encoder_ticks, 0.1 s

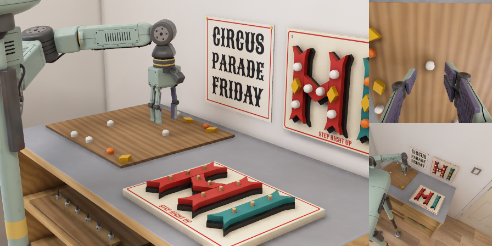R joints -27 100 84 99 79 95 44, 694 -202 71, -1 0 -100, -89 45 1, 51. Torso joints 616. Base. Camera -750 -964 556, 86 42 -30, 43 -90 -1
1738,3188,3001,3174,2941,3124,2549,51,616,0,0,2048

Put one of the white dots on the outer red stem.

1736,3186,3005,3177,2948,3119,2548,51,616,0,0,2048
